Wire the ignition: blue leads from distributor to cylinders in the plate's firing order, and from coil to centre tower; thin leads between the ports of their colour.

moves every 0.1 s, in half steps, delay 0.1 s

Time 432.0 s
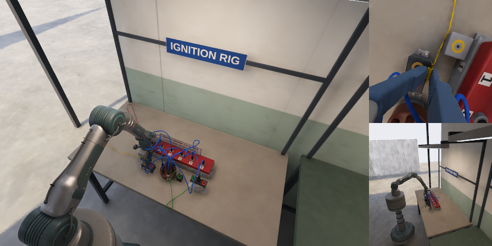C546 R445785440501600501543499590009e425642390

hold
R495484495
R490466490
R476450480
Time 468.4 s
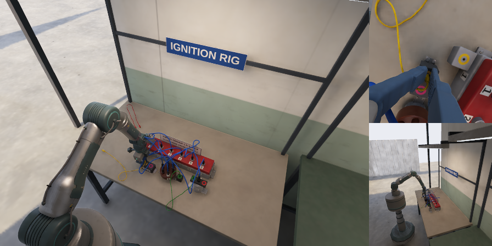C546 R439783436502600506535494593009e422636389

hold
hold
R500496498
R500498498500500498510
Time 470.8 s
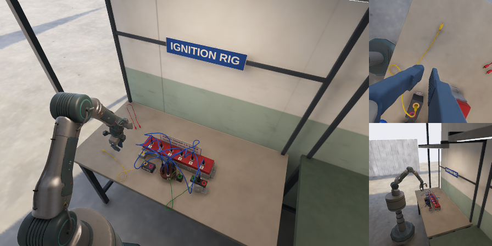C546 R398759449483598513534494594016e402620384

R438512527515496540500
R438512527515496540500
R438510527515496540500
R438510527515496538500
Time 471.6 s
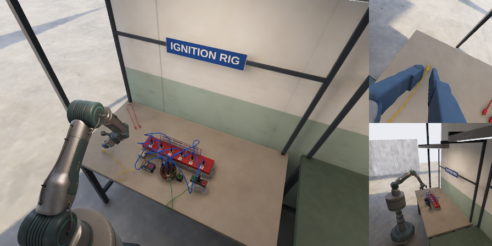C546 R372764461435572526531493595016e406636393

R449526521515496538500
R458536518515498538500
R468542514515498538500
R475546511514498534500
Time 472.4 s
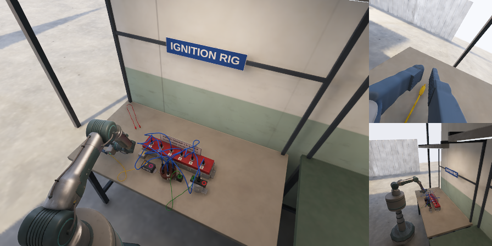C546 R358779467411535530529491595016e408672403

hold
R502498498
hold
hold
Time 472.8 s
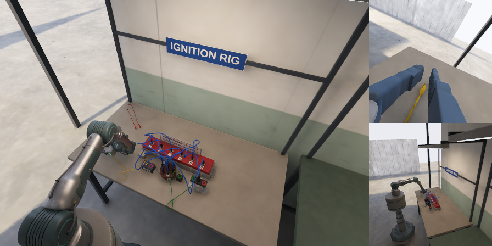C546 R358780467411534530529491595016e408674403

hold
R500498498
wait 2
R502510502500508500500
R505520505500516500500
R507528505500520502500
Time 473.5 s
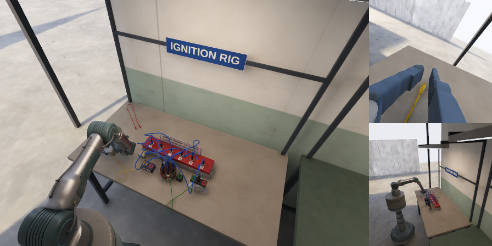C546 R358782468412534533532491594016e408675403

R507526505502520500500
R504528501500514500500
R500524500
R500522498500500500500
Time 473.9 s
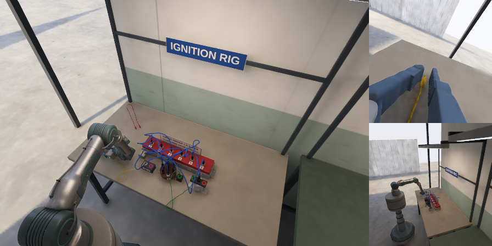C546 R359788469416534543543491590016e407678403

R500516498
hold
hold
hold
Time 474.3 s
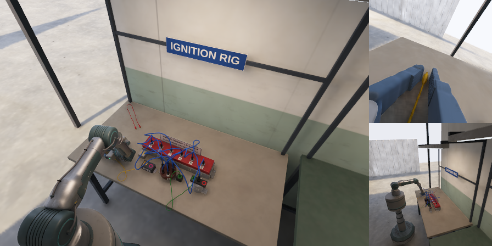C546 R359790469416534543543491590016e407682403

R500502498500500500484
hold
hold
hold
hold
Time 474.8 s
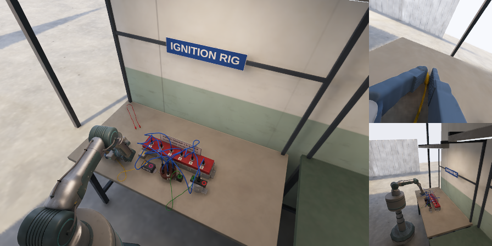C546 R359790469416533543542492590009e407682403

hold
hold
hold
R502474500499500496500
R502448500499500492500
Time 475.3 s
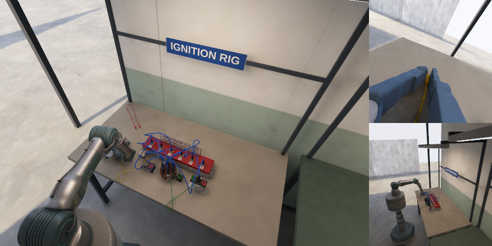C546 R359790469416533543542492590008e407682403

R506436499497498482500
R509444496493494473500
R516446499492492465500
R522448500491494461500
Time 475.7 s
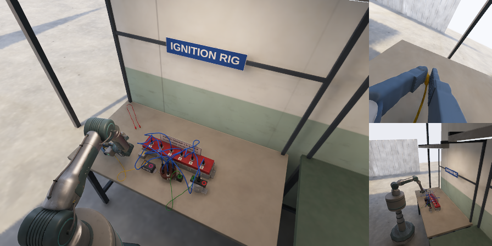C546 R360780469420544541540489591008e406666403

R529450501491494459500
R533454500489492461500
R540462499489492461500
R550472495491494461500
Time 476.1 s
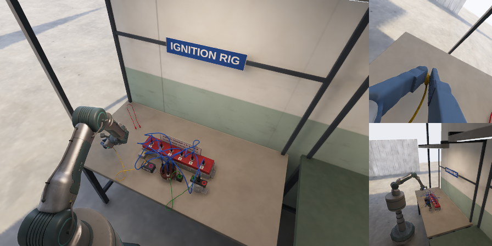C546 R366770470433566534532485593008e403647398

R555484492491494459500
R559494491491494459500
R563502491489494461500
R565504488489494461500
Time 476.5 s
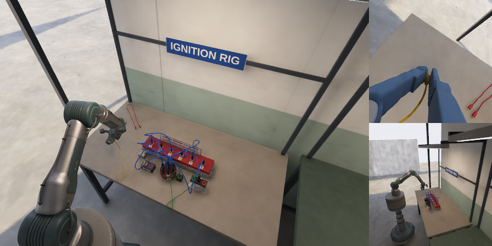C546 R377767469453584526524483596008e401637394

R565504486491494459500
R565504488491494459500
R563504489491494461500
R563504489489494461500
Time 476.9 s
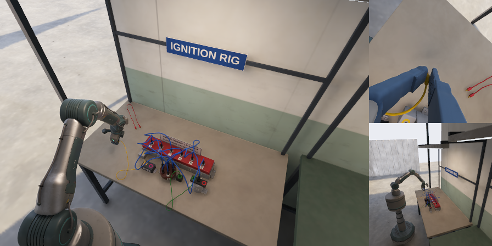C546 R390768467477595519515485598008e399634393

R563502487491494459500
R565502486491494459500
R565502486491494459500
R567504486489494459500
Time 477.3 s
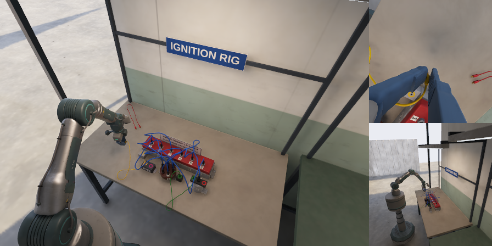C546 R403769465503599512507488599008e397634393

R571506485489496463500
R576510482493496471500
R577518474497498482500
R574524468
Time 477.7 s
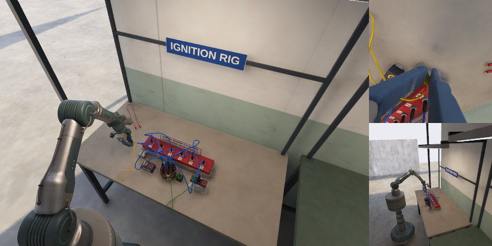C546 R417770463526596507501493600008e396637395

R560524473
R545520480
R524512488
hold
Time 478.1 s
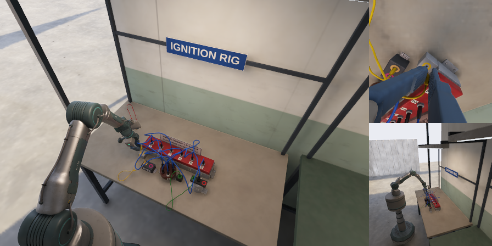C546 R430775458529595506501493600008e403639395

hold
hold
hold
R496516499499500494500
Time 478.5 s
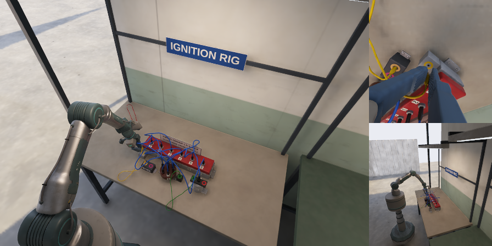C546 R431776458529595506500493600008e404639395

R493532497498502488500
R493532497
R496518499
R500506498
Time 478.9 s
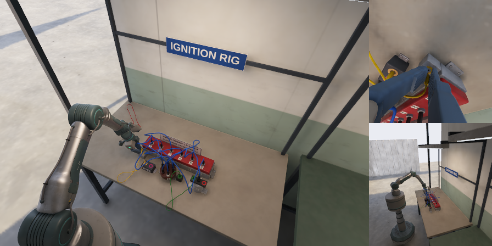C546 R430781458534594505501495600008e401644397

R500504498
R500504498500500498500
R500502500
R500502498
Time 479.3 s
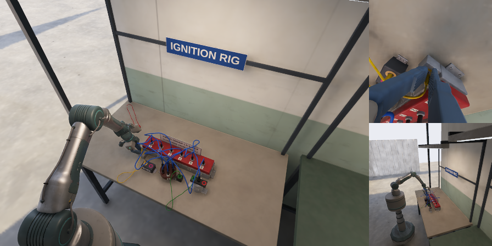C546 R430782458535594505501494600008e401646398

R499504496
hold
R501504496
R502504498
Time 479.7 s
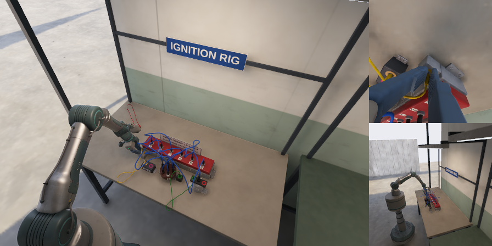C546 R430783458536593505501494600008e401646398

hold
R500502498
hold
hold
R497504496501498514500
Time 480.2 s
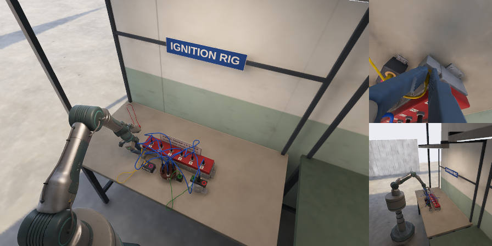C546 R430783458536593505501495600008e401646398

R493506497501498528500
R495506497500498535500
R495506497500498535500
R495508497502498534500
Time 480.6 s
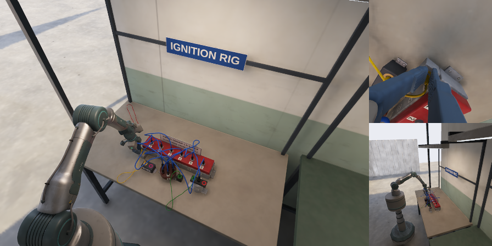C546 R429783458519598505501495600008e406645397

R495510497502498532500
R495518497502498522500
R497526496500500510500
R497530496
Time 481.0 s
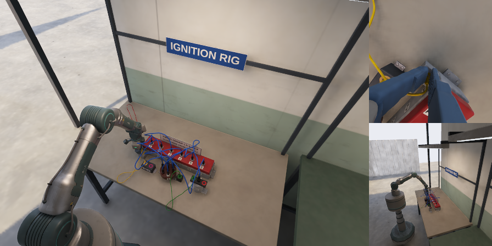C546 R429783458501600506500494600007e413645396

R497534496
hold
hold
R497518494508498501500
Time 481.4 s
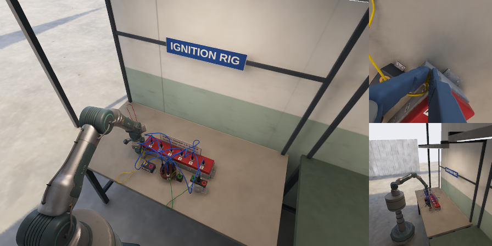C546 R429783458502600506501494600007e413646396

R497504494516498499500
R499504496514500499500
R499508496
R499516496
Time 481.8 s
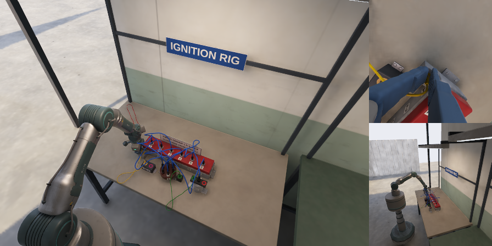C546 R429783458503599514501486599007e413643395

R499522496500500500500
R500526498
R500530498
R500532498504500501500
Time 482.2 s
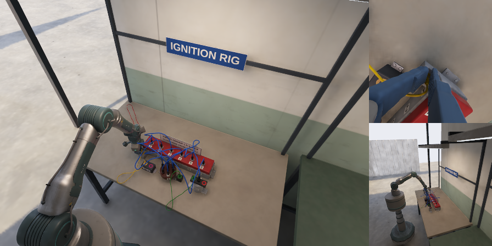C546 R429784458504599514501486599007e413643395

R500532498508500501500
R499532496505498507500
R499530496498498513500
R499530496490498514500
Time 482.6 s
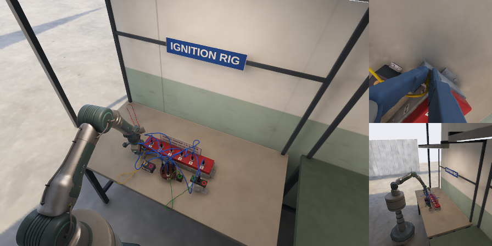C546 R429784458504598518500482598007e413643395

R499530496485500507500
R499530496487500498500
R500528498494500491500
R502528498501500486500
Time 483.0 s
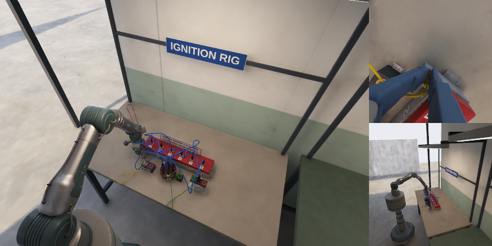C546 R429785458501599510501490599008e414645396

R502528498508500486500
R502528498506500497500
R502528498501498506500
hold
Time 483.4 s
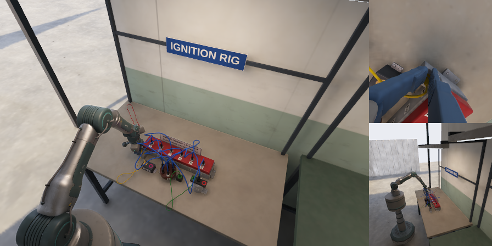C546 R429784458506599514501486599008e412644396

hold
R500526498500500500500
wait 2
R500518498
R500510498
R500502498
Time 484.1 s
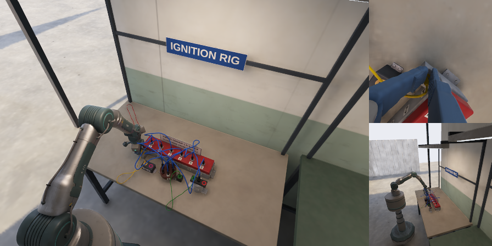C546 R429784458503599514500486599008e413644395

R500494498
hold
R500492500
hold
